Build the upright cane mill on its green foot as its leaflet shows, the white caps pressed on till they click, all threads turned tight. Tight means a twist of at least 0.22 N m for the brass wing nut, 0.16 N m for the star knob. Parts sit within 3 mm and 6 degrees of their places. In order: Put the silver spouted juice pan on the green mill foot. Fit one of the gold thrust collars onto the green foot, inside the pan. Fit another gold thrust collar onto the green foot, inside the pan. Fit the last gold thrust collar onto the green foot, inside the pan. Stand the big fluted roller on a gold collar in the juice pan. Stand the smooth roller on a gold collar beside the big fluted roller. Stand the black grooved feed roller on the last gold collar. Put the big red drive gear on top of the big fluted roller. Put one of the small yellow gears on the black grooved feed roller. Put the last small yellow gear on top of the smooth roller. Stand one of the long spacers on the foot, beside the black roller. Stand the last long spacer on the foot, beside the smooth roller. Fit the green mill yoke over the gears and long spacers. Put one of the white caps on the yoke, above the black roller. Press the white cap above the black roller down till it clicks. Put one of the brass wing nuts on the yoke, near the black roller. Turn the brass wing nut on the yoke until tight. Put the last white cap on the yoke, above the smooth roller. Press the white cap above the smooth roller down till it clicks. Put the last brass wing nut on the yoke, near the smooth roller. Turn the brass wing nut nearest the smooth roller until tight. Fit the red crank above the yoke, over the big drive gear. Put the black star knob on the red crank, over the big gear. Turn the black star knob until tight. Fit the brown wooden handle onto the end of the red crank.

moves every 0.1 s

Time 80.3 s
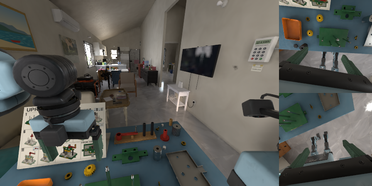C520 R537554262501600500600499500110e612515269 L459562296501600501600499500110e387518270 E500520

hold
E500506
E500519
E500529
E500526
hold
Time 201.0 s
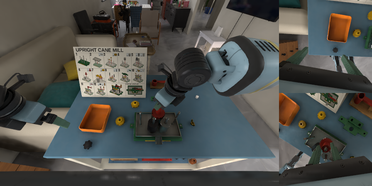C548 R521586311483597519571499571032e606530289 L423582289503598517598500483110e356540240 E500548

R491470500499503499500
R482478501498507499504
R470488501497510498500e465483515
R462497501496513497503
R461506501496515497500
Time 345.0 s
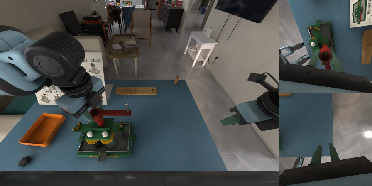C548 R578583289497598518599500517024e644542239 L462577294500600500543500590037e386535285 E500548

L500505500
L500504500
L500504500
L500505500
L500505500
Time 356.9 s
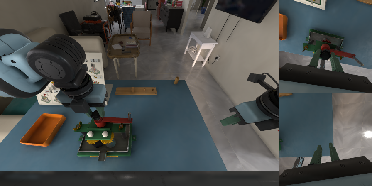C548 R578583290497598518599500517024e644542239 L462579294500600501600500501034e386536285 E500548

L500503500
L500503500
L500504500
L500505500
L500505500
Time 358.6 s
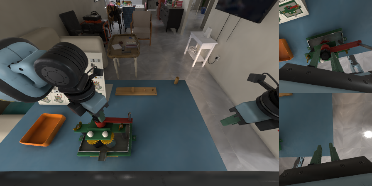C548 R578583290497598518599500517024e644542239 L462582294501600502583500445034e386540285 E500548

L500501500500529501500
L500500500500511501500
hold
hold
L496500502
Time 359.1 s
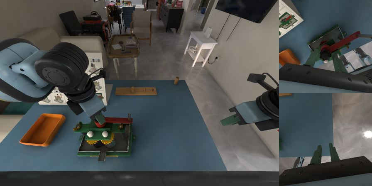C548 R578583290497598518599500517024e644542239 L462582294500600502572501431048e387541286 E500548

L492500503
L488501498e488498491
L485501492
L481500496
L479500504500499500500
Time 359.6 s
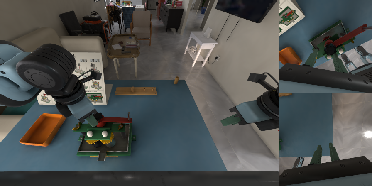C547 R577583290496598518599501517024e643542239 L455582292500600501572501430049e381540281 E500548

L482500513500499500500
L488500518
L497500520
L505500520
L513500519
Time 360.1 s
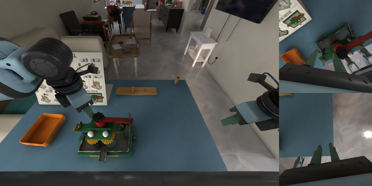C548 R578583289497598518599500517024e644542239 L452582301500600501572501431047e379541279 E500548

L518500516
L520500509
L521500502
L521500493
L517500485
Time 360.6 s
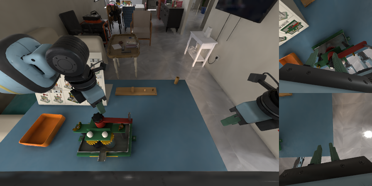C548 R578583289497598517599500517024e644542239 L461582303500600502573501431047e386541285 E500548

L509500481e503496502
L501500479
L491500479
L484500482
L482500487
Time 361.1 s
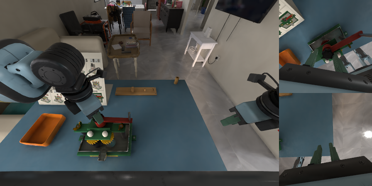C548 R578583290496598518599501517024e644542239 L460582294501600502572500431049e384540284 E500548

L481500492
L480500501
L480500510
L486500517
L493500520
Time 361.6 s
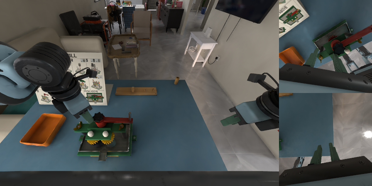C548 R578583290497598518599500517024e644542239 L451582296500600501572500430048e378541278 E500548

L503500520
L511500519
L517500516
L520500512
L520500505
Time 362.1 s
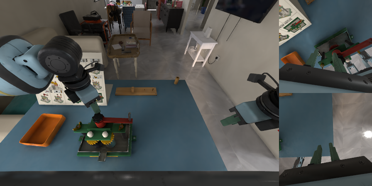C548 R578583289497598517599500517024e644542239 L456582305500600502572501431047e383541282 E500548

L521500497
L521500491
L518500487500500500500e513496509
L510500485e506495504
L502500483
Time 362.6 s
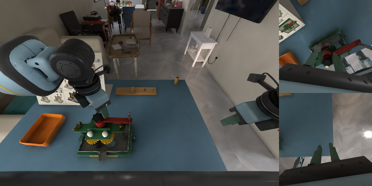C548 R577583289497598518599500517024e644542239 L464582299500600502572501431048e389540287 E500548

L495500483
L491500486
L494501490
L500501495500500500460
L502500498500500500460
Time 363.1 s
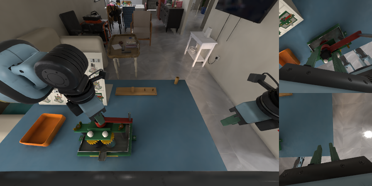C548 R578583289497598518599500517024e644542239 L462582294500600502572501431038e386540285 E500548

L501500500500500500460
L500500500500500500466
hold
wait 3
L500500500499515500500
L500500500499530500500
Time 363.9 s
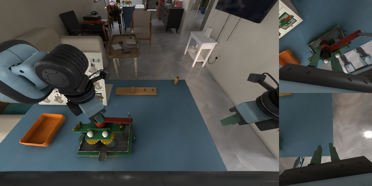C548 R578583289497598518599500517024e644542239 L462582294500600502566501425034e386541285 E500548

L500500500499535500500
L500500500499534500500
L500500500499535501500
L500500500499535501500e502499501
L500500500499535501500
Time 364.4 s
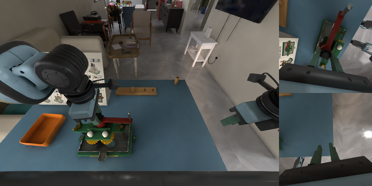C548 R578583289497598518599500517024e644542239 L462582294500600502507502400034e387542285 E500548

L500500500499535500500
L500500500499535501500
L500500500499535501500
L500499500499535501500
L500499500499535501500
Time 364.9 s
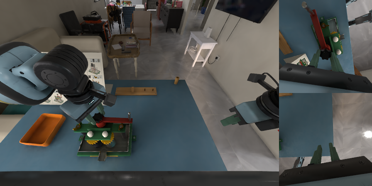C548 R578583289497598518599500517024e644542239 L462582294501600502444502417034e387544285 E500548

L500499500499535501500e502500501
L500499500499534501500
L500500500500497500500
hold
hold
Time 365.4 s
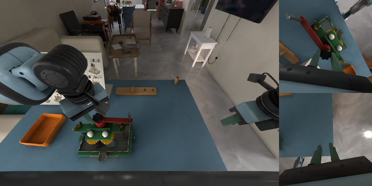C548 R578583289497598518599500517024e644542239 L462583294501600502426502433034e387545285 E500548

hold
hold
L500500500500512500500
L500500500500522500500
L500500500500517501500
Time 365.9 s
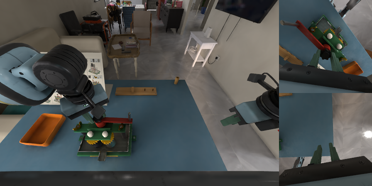C548 R578583289497598518599500517024e644542239 L462583294501600502415502447034e387545285 E500548

hold
hold
L500500500500501500510
hold
hold
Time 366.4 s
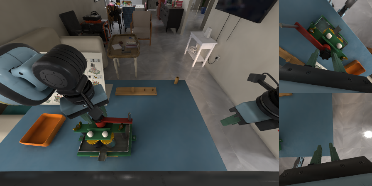C548 R578583289497598518599500517024e644542239 L462583294502600502414503450044e386545285 E500548

L500500500500501501500
hold
hold
R499501507501501500500 L500494500e499493500
R498503515501502500504 L500488500500499500500e499486500
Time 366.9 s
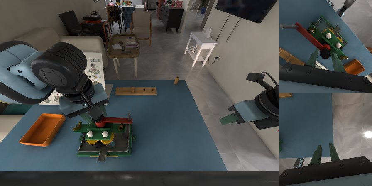C548 R577583292497598518599500516027e644542240 L462581294501600502413502450044e387544286 E500548

R498506526502503500500 L498483500500496500500e497483498
R497508536504504501503 L495480500499491499500e495482495
R496509541504505501500 L490485499499482499500e491488492
R496509544504506500503 L486494498499474499500e485494488
R495509545505506500500 L483500498498469499500e482497485
